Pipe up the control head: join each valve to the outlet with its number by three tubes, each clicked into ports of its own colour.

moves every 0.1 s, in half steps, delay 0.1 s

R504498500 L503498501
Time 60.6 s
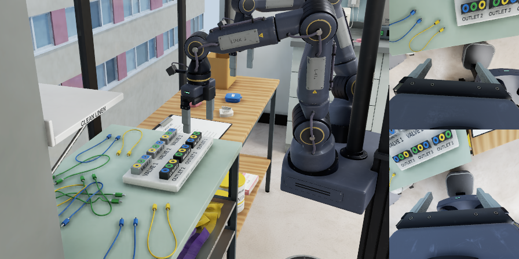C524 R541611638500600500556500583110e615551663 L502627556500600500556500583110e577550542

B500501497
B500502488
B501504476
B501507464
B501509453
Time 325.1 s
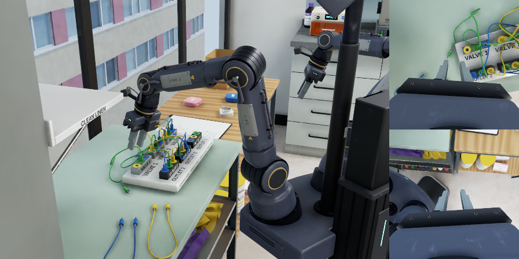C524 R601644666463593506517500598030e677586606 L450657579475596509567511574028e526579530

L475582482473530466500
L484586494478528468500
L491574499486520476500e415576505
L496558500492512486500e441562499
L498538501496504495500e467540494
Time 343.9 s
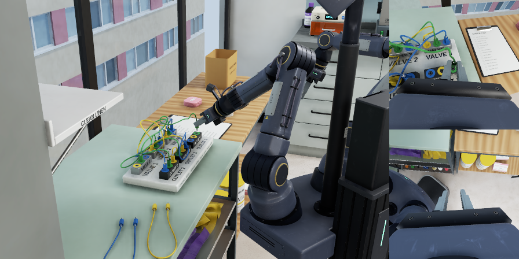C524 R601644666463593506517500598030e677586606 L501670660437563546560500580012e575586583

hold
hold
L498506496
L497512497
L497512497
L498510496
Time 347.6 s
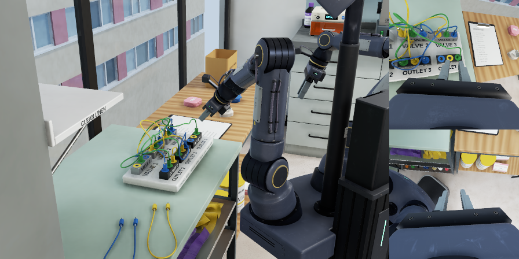C524 R601644666463593506517500598030e677586606 L507655644455576548551477583021e553574553

L459454437514488446500
L457460438514488446500
L457464438514488444500
L457468438514488444500
L459472437514488444500
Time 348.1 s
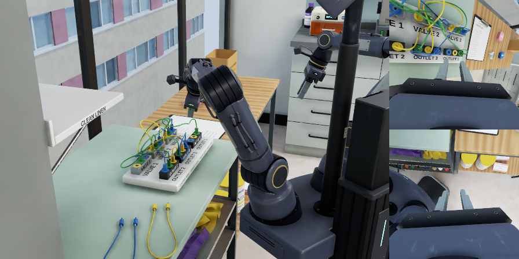C524 R600644666463593506517500598030e677586606 L496644628492582556522447582028e516586520

L459476437514488444500e440580430
L460482436515488444500e451582434
L465488437515488444500e465578441
L465492437513488443500e473576446
L467496436513488443500
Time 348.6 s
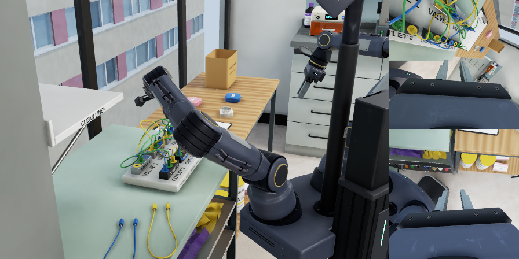C524 R600644666463593506517500598030e677586606 L485639610526569568481435573028e501608501

L466500434514486444500
L467502431513484447500
L464504424509480449500
L462506420507476454500e527546452
L461510412499470461500e545528451
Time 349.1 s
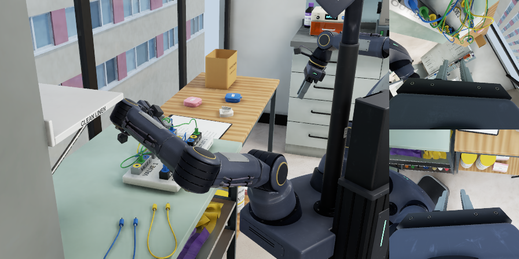C524 R600644666463593506517500598030e677586606 L475640591542542580439448559028e500625487

L459514407492466471500
L461522406488464477500
L465530406486464478500
L469538405485464480500
L472546408485464480500e561492479
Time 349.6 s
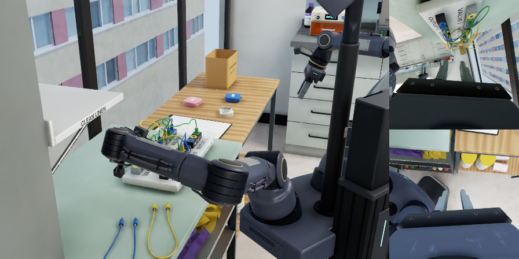C524 R600644666463593506517500598030e677586606 L464646565524539589412472537028e516627476

L477556410486466482500e555498481
L481562413486466482500e550500484
L483570414486468482500
L485576417487470484500
L487580427488472486500
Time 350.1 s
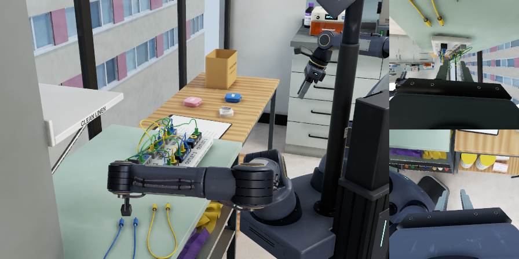C524 R600644666463593507517500598030e677586606 L458663541504548588401491509028e531627471

L490582439490476487500
L493570462492484490500
L495552483494490496500
L498530494
L499510498
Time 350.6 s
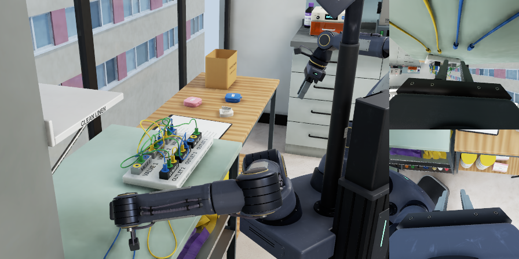C524 R600644666463593507517500598030e677586606 L456681529494554584400500493028e535629469

L501502502500500500500
hold
hold
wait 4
L502498504
hold
